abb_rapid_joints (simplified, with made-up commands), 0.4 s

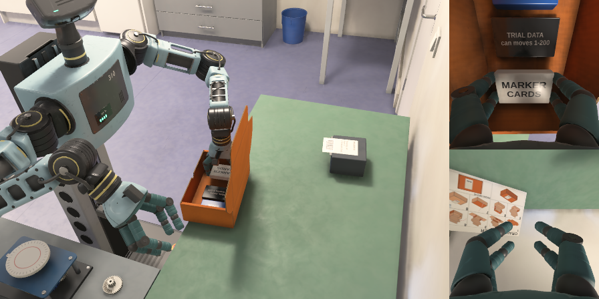R joints 83 89 -59 116 80 -72 -62, 519 -398 1159, 70 0 -71, 0 100 0, 34, tips 19 -25 131, 19 25 131, -19 25 131, -19 -25 131. L joints 61 34 -78 104 67 -91 73, 427 95 847, -1 0 -100, -99 -10 1, 82, tips 19 49 131, 19 -49 131, -19 -49 131, -19 49 131. Torso joints 698. Base. Camera 826 -774 1770, -31 69 -65, 93 35 -7
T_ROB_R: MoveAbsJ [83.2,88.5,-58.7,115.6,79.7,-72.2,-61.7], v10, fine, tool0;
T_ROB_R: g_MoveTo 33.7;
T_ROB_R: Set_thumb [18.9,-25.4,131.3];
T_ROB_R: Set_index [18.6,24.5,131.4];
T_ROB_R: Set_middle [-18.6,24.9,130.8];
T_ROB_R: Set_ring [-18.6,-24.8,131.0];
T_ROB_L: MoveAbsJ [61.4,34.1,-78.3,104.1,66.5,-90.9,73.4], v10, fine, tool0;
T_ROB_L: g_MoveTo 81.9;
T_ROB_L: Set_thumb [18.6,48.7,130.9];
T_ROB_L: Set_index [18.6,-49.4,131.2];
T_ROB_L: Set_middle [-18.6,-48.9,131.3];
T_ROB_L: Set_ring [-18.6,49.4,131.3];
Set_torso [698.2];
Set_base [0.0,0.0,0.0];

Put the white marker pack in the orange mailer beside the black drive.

T_ROB_R: MoveAbsJ [83.2,88.6,-58.7,115.6,79.8,-72.2,-61.8], v10, fine, tool0;
T_ROB_R: g_MoveTo 33.6;
T_ROB_R: Set_thumb [19.0,-25.3,131.3];
T_ROB_R: Set_index [18.6,24.0,131.4];
T_ROB_R: Set_middle [-18.6,24.6,130.9];
T_ROB_R: Set_ring [-18.6,-24.9,130.9];
T_ROB_L: MoveAbsJ [58.6,33.8,-80.0,102.1,63.3,-87.4,72.5], v80, fine, tool0;
T_ROB_L: g_MoveTo 66.9;
T_ROB_L: Set_thumb [18.6,30.7,130.5];
T_ROB_L: Set_index [18.6,-21.4,129.3];
T_ROB_L: Set_middle [-18.6,-20.9,129.3];
T_ROB_L: Set_ring [-18.6,22.3,130.1];
Set_base [0.1,0.0,0.0];
